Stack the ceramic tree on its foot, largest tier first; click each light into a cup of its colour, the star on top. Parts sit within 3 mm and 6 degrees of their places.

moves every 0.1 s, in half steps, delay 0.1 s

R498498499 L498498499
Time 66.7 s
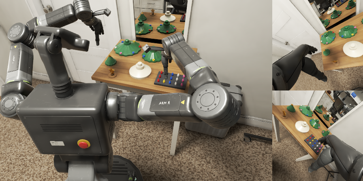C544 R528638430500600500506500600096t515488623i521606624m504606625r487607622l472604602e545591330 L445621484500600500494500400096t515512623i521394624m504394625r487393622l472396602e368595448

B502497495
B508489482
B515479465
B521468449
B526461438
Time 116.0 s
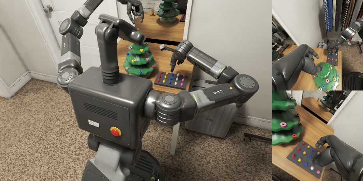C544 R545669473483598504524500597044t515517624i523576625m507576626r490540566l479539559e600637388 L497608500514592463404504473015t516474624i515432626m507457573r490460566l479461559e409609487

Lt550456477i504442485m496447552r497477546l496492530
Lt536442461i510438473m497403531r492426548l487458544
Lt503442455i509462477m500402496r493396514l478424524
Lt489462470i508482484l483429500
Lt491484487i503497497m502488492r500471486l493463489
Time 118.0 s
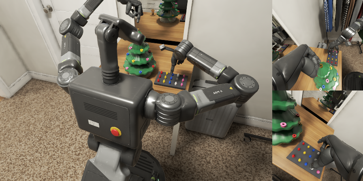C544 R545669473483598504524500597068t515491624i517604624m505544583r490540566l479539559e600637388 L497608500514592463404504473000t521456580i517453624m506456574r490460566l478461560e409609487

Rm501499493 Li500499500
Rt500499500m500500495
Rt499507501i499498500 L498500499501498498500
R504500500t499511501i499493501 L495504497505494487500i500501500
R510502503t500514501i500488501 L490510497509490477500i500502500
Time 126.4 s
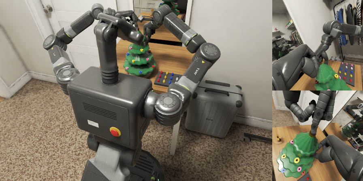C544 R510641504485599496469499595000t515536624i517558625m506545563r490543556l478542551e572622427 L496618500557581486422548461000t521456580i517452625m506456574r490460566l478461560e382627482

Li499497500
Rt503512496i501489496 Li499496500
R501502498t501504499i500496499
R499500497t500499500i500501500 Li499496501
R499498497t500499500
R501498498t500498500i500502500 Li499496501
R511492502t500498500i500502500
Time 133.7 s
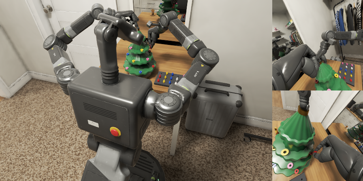C544 R516652509485598492458501591000t517536624i516556626m506545563r490543556l478542551e572629427 L496618500557581486422548460000t521456580i517449625m506456574r490460566l478461560e382627482

R491508495498500499500
R498508496 Li500500499
R501510498 Li500500499
R501510498 Li501504498
R502512497
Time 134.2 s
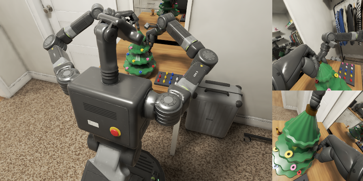C544 R514655508485598491458502591000t517536624i516556626m506545563r490543556l478542551e572631428 L496618500557581486422548460000t521456580i516445626m506456574r490460566l478461560e382627482

R502514497 Li501506499
R501516498 Li500506499
R501516498 Li500507498
Li501508497
R504512498 Li501510497
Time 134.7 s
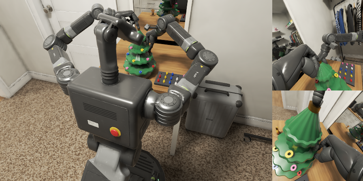C544 R513656508485598491458501591000t517536624i516556626m506545563r490543556l478542551e572631428 L496618500557581486422548461000t521456580i516446626m506456574r490460566l478461560e382627482

hold
Li501509497
R501512498t500514495i503484494
R501512498 Li501508497
Li501507498
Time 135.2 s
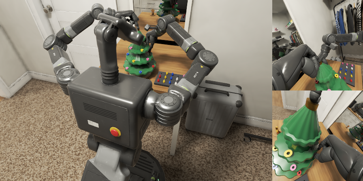C544 R514656508485599491458501591000t517536624i516556626m506545563r490543556l478542551e572632428 L496618500557581486422549461000t521456580i517449625m506456574r490460566l478461560e382627482

Li502510496
Li501508497
Li501508497
Li501507498
R501514498 L501514498
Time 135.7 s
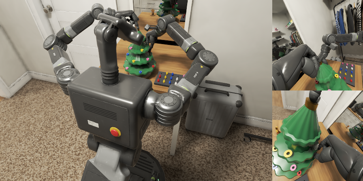C544 R514656508485598492458501591000t517536624i516556626m506545563r490543556l478542551e572632428 L496617500557581486422549460000t521456580i517450625m506456574r490460566l478461560e382627482

R501516498t499514495 L501516498i501509497
hold
hold
R501510498 Li501509497
R501506498
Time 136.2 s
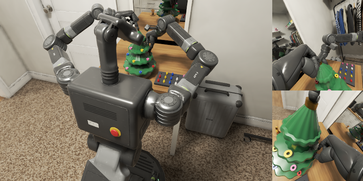C544 R514656508485599492458501591000t517535624i517556626m506545563r490543556l478542551e572632428 L496618500557581486422549461000t521456580i517451625m506456574r490460566l478461560e382628482

R501506498
Li501507497
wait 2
R501502498t499507498i501492497 Li501506498
R501500498t501500500i500499500 Li501506498
Rt500499500i500501500
R503498499t500499500i500502500 Li501506498
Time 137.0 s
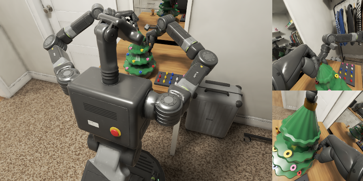C544 R514656508485598491458502591002t517534625i516556626m506545563r490543556l478542551e572632428 L496617500558581486422549461000t521456580i517453624m506456574r490460566l478461560e382628482

R510494503t500498500i500502500
R519486507t500497500i500503500 Li501505498
R533480507t499492500i499510500m500499504r500500503l500499503
R545482503t499494500i499509499r500499503e513488489
R553496489t499497500m500499508r500498507l501498506e527498477 Li500506498
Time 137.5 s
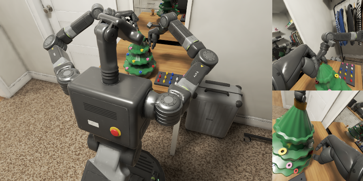C544 R518654510485599491458502591010t516528625i516563626m507544565r490542557l478541552e572631428 L496618500557581486422549460000t521456580i518454624m506456574r490460566l478461560e382627482

R554514474502500501500r500499504l500499503e541512466
R552534454502498501500i499500500r500499503l500500503 Li500505498
R551552439m500500502r500500502l500500502 Li500504498
R548562433m500500502
R544568431502498501500m500500502r500500502
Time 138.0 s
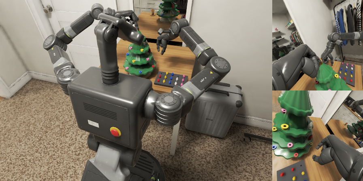C544 R532661500485599492457501590014t516527625i515567625m507543571r490541563l478540557e583635418 L496617500558581486422549460000t521456580i517452624m506456574r490460566l478461560e382628482

R536568438m500500502r500500502l501500501 Li501506497
R532568445r500500502 Li501505498
R522560462 Li501506497
R514552476499498502500l500499501 Li501505498
R505542487 Li501506498
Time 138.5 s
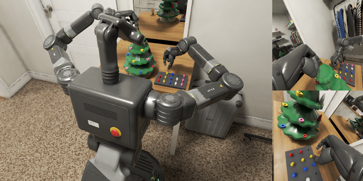C544 R540678486485599493457500590013t516527625i515567625m507543573r490541565l479540559e593645402 L496617500557581486422549460000t521456580i517452624m506456574r490460566l478461560e382628482

R503528495
R501514498
Li501507497
hold
Li501508497
Li501507498
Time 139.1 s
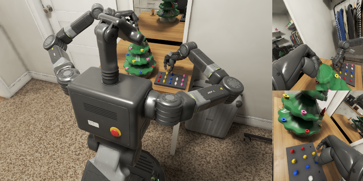C544 R541683485484598492456500590013t516527625i515567625m507543574r490541566l479539560e594649399 L496617500558581486422549460000t521456580i517453624m506456574r490460566l478461560e382628482

Li501508497
R498498499 Li500505498
R496498500
Li500504499
hold
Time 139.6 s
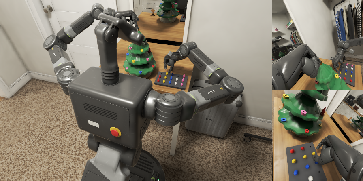C544 R540683485484598492456500590013t516527625i515567625m507543574r490541566l479539560e594649399 L496617500557581486422549461000t521456580i517454624m506456574r490460566l478461560e382628482

Li500503499
hold
R501506498t499506500i500495500e501496498 L503516499
R503520499 L503512499
R503528499i501495500 L501508498
R501524498t500505500i501495500 L501504498
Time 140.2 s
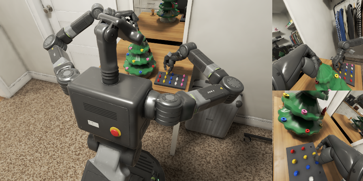C544 R540685486484598492456500590008t515531625i515564626m507543574r490541566l479539560e594649399 L496617500557581486422548461000t521456580i517453624m506456574r490460566l478461560e382627482

R499512497t500505500i500495500 L501502498
R499504497t500505500i500495500
Rt500501500i500499500 Li500502499
Rt501506498i501494498l500500499
Rt501511496i502488496m500500497r500500497l501500497
Rt502515494i503485494
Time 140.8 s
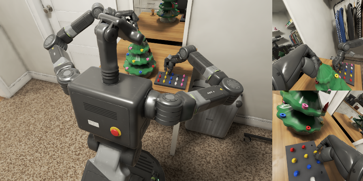C544 R540689486484598492456500590000t515536625i516559626m507543574r490541566l478539559e594650398 L496617500556581485421547460000t521456580i518455624m506456574r490460566l478461560e383627482

R499496497t501514495m500500497r500500497
R499488497t501514495m500500497r500500497l501501497
R500478500m500500497
R498468503t502515495m500500497r500500497
R495458513m500500497r500500497l500500498
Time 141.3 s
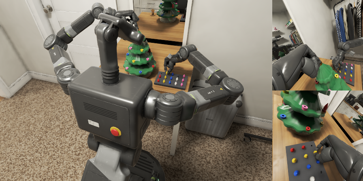C544 R540687485484598492456500590000t514536624i517557625m507543569r490541561l479540555e594649399 L496617500556581485421547460000t521457580i518455624m506456574r490460566l478461560e383627482

R491446527500498500500
R486442548498496499500t503515495m500500497r500501497l500500498
R481440570500494500500
R475444583500492500500 Li499500500
R473450591501492498500m500501498r499501499l500501499
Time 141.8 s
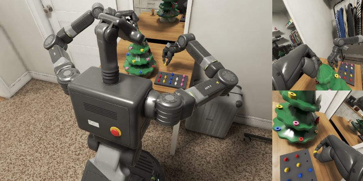C544 R537673498484598491453500588000t515537624i517558625m507543565r491541557l479540552e585642414 L496617500556581485421547460000t521457580i518455624m506456574r490460566l478461560e383627482

R469460586501494498500e430466577 Li499499500
R465470572503494499500e433468568 Li499498500
R462482550e446480550
R461496528e463490532
R465504508500500500500e479500516 Li499497501
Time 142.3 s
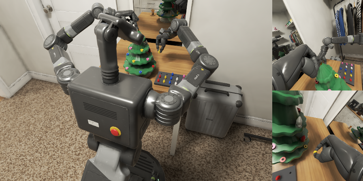C544 R529665515485598491448501586000t515537624i517558625m507544563r490542556l479541551e572636428 L496617500556581485421547460000t521456580i517454624m506456574r490460566l478461560e383627482

R475508495
R484508491
R494504494502500501500
Li499498500
Li499498500
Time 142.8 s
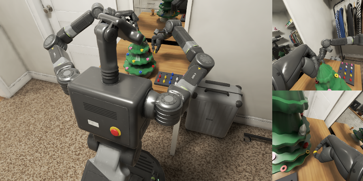C544 R523667516485598491448501586000t515537624i517558625m507544563r490542556l479541551e570637429 L496617500556581485421547460000t521456580i517453624m506456574r490460566l478461560e383627482

Rt504515495m500501500r500501499l500501500 Li499497500
Li499496501
hold
Li498495501
Li498495501
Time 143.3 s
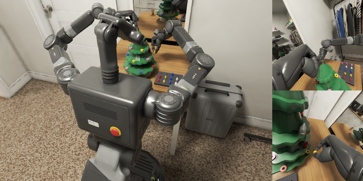C544 R523667516485598491448500585000t516537624i517558625m507545563r490543556l478542551e570637429 L496617500556581485421547460000t521456580i517453624m506456574r490460566l478461560e383627482

Li498494501
Li498494501
Li498493501
hold
R502498497 Li498493501
hold
R502498497
Li498494501
hold
R500498496
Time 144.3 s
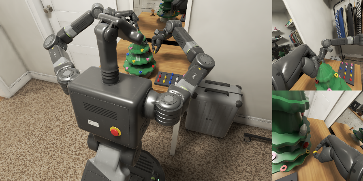C544 R524667516485598491448500585000t516537624i517558625m507545563r490543556l478542551e570637429 L496618500556581485421547460000t521456580i517450625m506456574r490460566l478461560e383627482

R492500491
R481500485501500498500
R476504482
R478506483
R486508488
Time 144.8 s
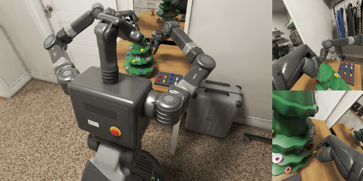C544 R520668513486599491448500585000t516537624i517558625m507545563r490543556l478542551e571638428 L496618500556581485421547460000t521456580i517449625m506456574r490460566l478461560e383627482

R493506492
R498508496 Li499496501
R499508497
R499510497 Li499496500
R501512498501500498500 Li499498500
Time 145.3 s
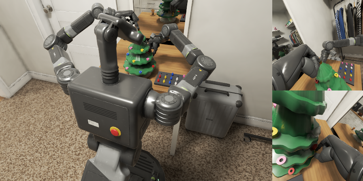C544 R518670512486599491448500585000t516537624i517558625m507545563r490543556l478542551e572640428 L496618500556581485421547460000t521456580i517449626m506456574r490460566l478461560e383627482

R502516497 L502504497
R500520496
R500518496 Li499497500
R500514496 L501504498
R500504496 L499498497
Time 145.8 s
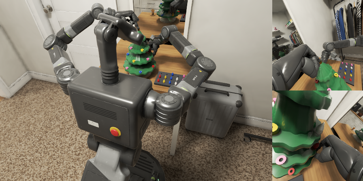C544 R518672512486599492448500586000t516537624i517558625m507545563r490543556l478542551e572641427 L496618500556581485421548460000t521456580i517448626m506456574r490460566l478461560e382627482

R499498495 L499490497
R498498496 Li499498500
Li499499500
Li500501500
Li500501500
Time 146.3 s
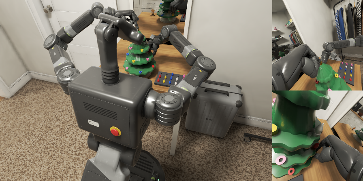C544 R518672512487599492448500586000t516537624i517558625m507545563r490543556l478542551e572640428 L496617500556581485421547460000t521456580i517452625m506456574r490460566l478461560e383627482

L500496496
hold
Rt501507498i500493498 L499492497
R500498496t501500500i500499500 L501484498
Rt500499500i500501500 L502480497
Rt501498500i501501500 L502488497
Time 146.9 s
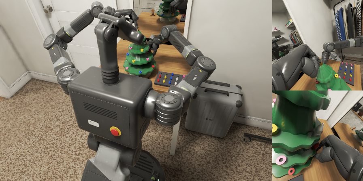C544 R518672512487599491448500586001t515536624i516559625m507545563r490543556l478542551e572640428 L495615500556581485421547460000t521456580i517452625m506456574r490460566l478461560e383626482

Rt500498500i500502500
Rt501497500i500502500
Rt500493500i499507500m500498503r500500503l501498502
Rm500499503r500499504l501498503
Rt499495500i499504500m500498507r500498507l501498506
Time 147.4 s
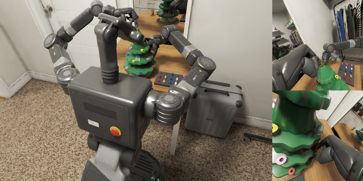C544 R518672512487599491448501585009t516530624i516564626m507544564r490542557l478541552e572640428 L495614500556581485421547460000t521456580i517452625m506456574r490460566l478461560e383626482

Rm499499507 L505498496
Rm499500506r500501503l500499503
Rm500501504r500500502l500500502
Rm500500502r500500502l500500502
Rm500500502r500499503
R501496498r500499501
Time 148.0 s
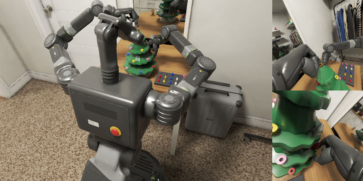C544 R518672512487599491448500586013t515527624i516567626m506543573r490541565l479539559e572640427 L496614500556581485421547460000t521456580i517452625m506456574r490460566l478461560e384626482

R510490503r500499501
R521482508
R531476506502502501500
R536474498502504501500
R535480472500510500500e534488473
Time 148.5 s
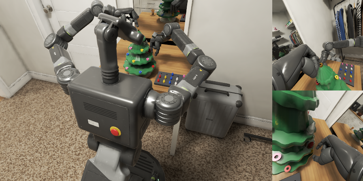C544 R522669513486599492449500586013t515527624i516567626m506543574r490540566l479539559e572639428 L496614500556581485421547460000t521456580i517452625m506456574r490460566l478461560e384626482

R527490446500514500500
R513504417500520500500
R504516401499526502500
R498520388499532502500
R495524384499532502500
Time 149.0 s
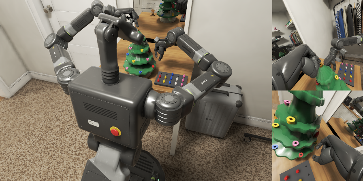C544 R527669496485599495465500594013t515527624i516567626m506543574r490540566l479539559e585639415 L496614500556581485421547460000t521456580i517452625m506456574r490460566l478461560e384626482

R495528389499530502500
R495534400497528501500e534508437
R495540421497522501500
R497542445497514501500
R498540471
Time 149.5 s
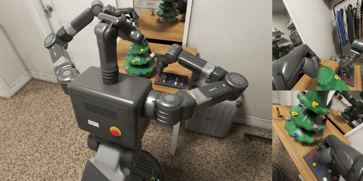C544 R525679471483599498489500599013t515527624i516567626m506543574r490540566l479539559e596643396 L496614500556581485421547460000t521456580i517452625m506456574r490460566l478461560e384625482

R500530488500502500500
R499516495
R499504497
hold
hold
hold
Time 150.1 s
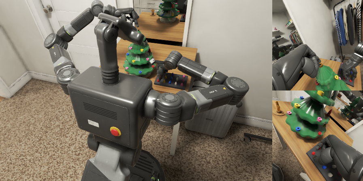C544 R525683469483599498490500599013t515527624i516567626m506543574r490540566l479539559e596646394 L496614500556581485421547460000t521456580i517452625m506456574r490460566l478461560e384625482

hold
hold
R498498499
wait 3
R500512500t500505500i500495500 L501504498
R498524499 L503508499
R498526499t500505500i500494500 L503512499
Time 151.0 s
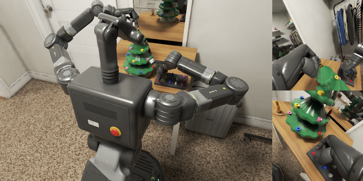C544 R525684470483599498490500599012t515528624i516566626m506543574r490540566l479539559e596646395 L496615500556581485421547460000t521456580i517452625m506456574r490460566l478461560e384626482

R499518497500500500500t500505500i500494500 L501510498
Rt500504500i500494500 L499508497
Rt500504500i501494500 L499504497
R500498500t500502499i501496499 L499504497
Rt501508497i502491496m500500498r500501498l500500499
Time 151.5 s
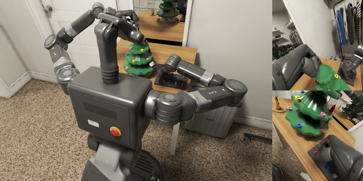C544 R525689470483599498490500599002t515534625i516558626m506543574r490540566l479539559e596648394 L496617500556581485421547460000t521456580i517452625m506456574r490460566l478461560e383627482

Rt501513495i502487494m500500497r500500497l501500497
R501496498t501515495i502487495m500500497 L501502498i500501500
R501490498m500500497r500500497
R501482498m500500497r500500497l501501498
R500472500m500500497l501501498
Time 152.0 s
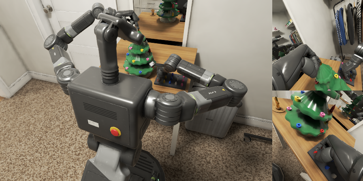C544 R525688470483599498490500599000t515535624i516557625m506543571r490540563l479539556e596648394 L496617500556581485421547460000t521456580i517451625m506456574r490460566l478461560e383627482

R500464500500504500500t502513496m500500497r500500497l500500498
R502452504500516500500m500500497l500500498
R507444508500528500500e497468521 Li500502499
R510444515500536500500m500500497r500501497l500501498 Le498496499
R512450519500538500500 Li500503499
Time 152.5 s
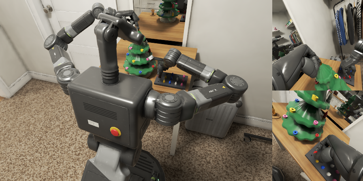C544 R526678471483599500500500600000t515535624i516557625m506544566r490540559l479540553e596643397 L496617500556581485421547460000t521456580i517451625m506456574r490460566l478461560e383627482

R514454520500538500500 Li500502499
R515458522500538500500m500501498r499501499l500501499 Li501503499
R508460530500536500500
R499468534500534500500 Li500501500
R485482533501530498500t503513495r500502499
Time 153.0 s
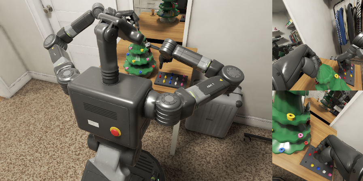C544 R529666478483598506536500593001t515535624i516557625m506545563r490541557l478541551e590636408 L496617500556581485421547460000t521456580i518452625m506456574r490460566l478461560e383626482

R477498528501524498500 Li500502499
R476506521
R483508513500504500500 Li500503499
R491506504 Li500501500
R496500500
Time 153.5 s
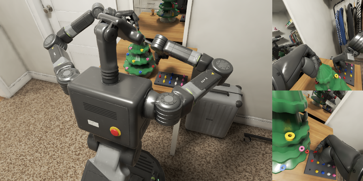C544 R524667485485598508549500587001t516535624i516557625m506545563r490543556l478542551e584636416 L496617500556581485421547460000t521456580i517452625m506456574r490460566l478461560e383626482

Li500503499
L501502498
hold
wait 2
R491500504501500498500
R481502510504500498500
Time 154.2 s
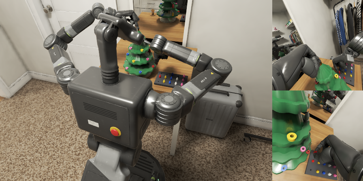C544 R524667485485598508548500587001t516535624i516557625m506545563r490543556l478542551e584636416 L496617500556581485421547460000t521456580i517452624m506456574r490460566l478461560e383626482

R474506513505500496500
R476508509505500496500
R484508507
R492510502e494498506
R498510499
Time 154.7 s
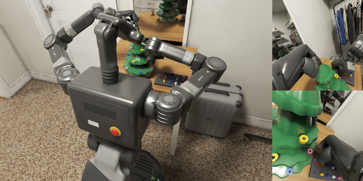C544 R519668488488599511548496588001t516535624i516557625m506545563r490543556l478542551e580637420 L496617500556581485421547460000t521456580i517452624m506456574r490460566l478461560e383626482

R501508498
R501510498
R499512497 L501504498
R499516497 L501506498
R499520497 L500508500
